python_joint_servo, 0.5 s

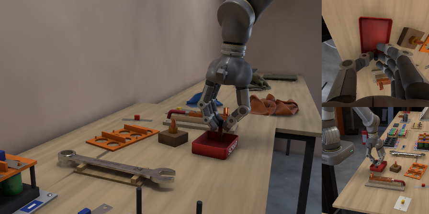R joints 32 -2 32 138 -10 45 -15, 416 5 68, 9 1 -100, 99 5 9, 9, tips 0 -16 176, 30 11 177, 0 16 178, -30 13 177. Torso joints 677. Camera 158 736 286, 51 -83 -23, -85 -53 1
arm.servo_j([0.554, -0.030, 0.559, 2.403, -0.169, 0.779, -0.269])
arm.gripper.move(0.009)
arm.move_thumb(0.000, -0.016, 0.176)
arm.move_index(0.030, 0.011, 0.177)
arm.move_middle(0.000, 0.016, 0.178)
arm.move_ring(-0.030, 0.013, 0.177)
torso.move(0.677)

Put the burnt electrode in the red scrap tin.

arm.servo_j([0.507, 0.004, 0.601, 2.421, -0.197, 0.720, -0.131])
arm.gripper.move(0.000)
arm.move_thumb(0.000, -0.014, 0.176)
arm.move_middle(0.000, 0.014, 0.177)
